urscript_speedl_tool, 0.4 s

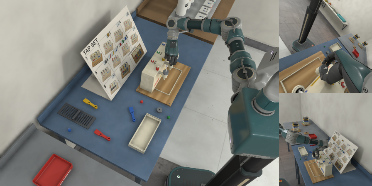R 270 1057 1033, 1 100 0, -2 0 -100, 26, tips 15 24 124, 24 66 125, 6 66 125, -10 40 64, -21 39 57. Base. Camera 2042, 5 80 59, 100 -7 0

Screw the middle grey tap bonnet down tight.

speedl(in_tool([-0.002, 0.001, 0.001, 0.00, 0.00, 2.05]), a=5)
rq_move(226)
set_thumb([0.002, 0.020, -0.007])
set_index([-0.001, -0.009, -0.002])
set_middle([0.001, -0.009, -0.004])
set_ring([0.000, -0.001, -0.011])
set_little([0.002, 0.000, -0.008])
set_base([0.000, 0.000, 0.000])
